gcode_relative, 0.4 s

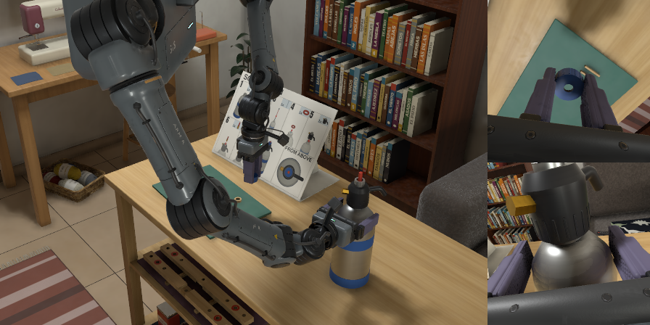R 482 79 983, 52 85 -7, 85 -52 0, 90. L 186 307 914, -1 -3 -100, -32 -95 3, 32. Base. Camera 438 -1180 1847, -16 85 -51, 98 18 0

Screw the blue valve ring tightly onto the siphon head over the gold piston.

T1 G91 G1 X0.0 Y0.0 Z0.0 A0.0 B0.0 C0.0 S80.9
T2 G91 G1 X-13.2 Y58.6 Z85.8 A-4.0 B6.3 C24.3 S26.5
